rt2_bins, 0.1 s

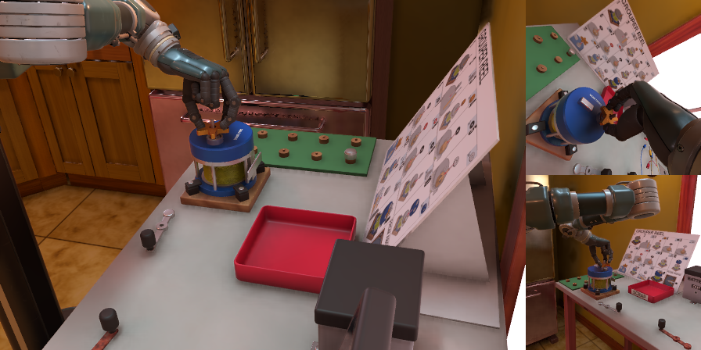R 467 -126 153, 15 -33 -93, 97 -14 21, 25, tips 14 21 124, 25 56 126, 6 66 124, -10 43 56, -22 42 51. Base. Camera 641 -951 554, -10 85 -52, 99 8 -6

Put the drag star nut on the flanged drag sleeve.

0 128 128 128 131 130 129 228 126 123 129 129 132 130 128 129 128 128 128 128 128 128 128 128 128 128
